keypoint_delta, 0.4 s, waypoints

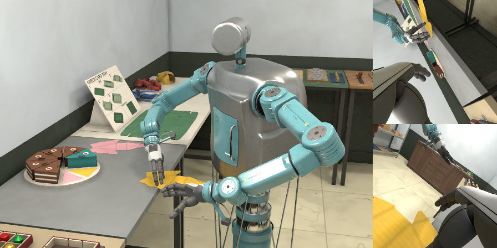R -101 771 1656, 18 95 -24, -3 -24 -97, 96, tips 17 -8 123, 21 106 124, 4 106 125. L -63 684 1283, -92 34 -18, 19 0 -98, 96, tips 15 28 114, 21 -121 115, 4 -121 116. Base. Camera 1598, 0 31 95, 100 0 0

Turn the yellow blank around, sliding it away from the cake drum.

R487508509529495480472499498t501500500i500500501m500500500 L499500501501500499500500498t499500500i500500500m500500500 B500500500
